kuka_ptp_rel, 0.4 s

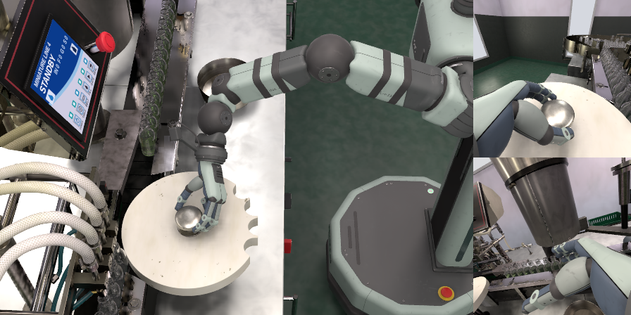R joints 143 63 49 123 18 8 15, 532 -129 369, 25 90 -36, 96 -28 -2, 81, tips 13 -10 103, 18 89 104, 3 90 105, -11 90 102. L joints 117 -2 3 63 71 -23 102, 614 417 225, 57 50 -65, 65 -76 -1, 50, tips 12 -8 104, 20 -72 105, 3 -69 105, -8 -36 47. Torso joints 671. Camera 457 1145 1358, 5 -61 -79, -100 -5 -2

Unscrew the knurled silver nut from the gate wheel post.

R: PTP_REL {A1 -0.09, A2 -0.10, A3 -0.01, A4 -0.05, A5 -0.06, A6 0.05, A7 0.01}
L: PTP_REL {A1 16.16, A2 10.94, A3 0.70, A4 30.20, A5 -20.51, A6 29.76, A7 -5.23}
L: GRIP(64.0)
L: SET_thumb({thumb_x 0.1, thumb_y 8.5, thumb_z 0.1})
L: SET_index({index_x 0.0, index_y -5.5, index_z 0.0})
L: SET_middle({middle_x 1.0, middle_y -9.5, middle_z -0.6})
L: SET_ring({ring_x 0.0, ring_y 0.9, ring_z 3.1})
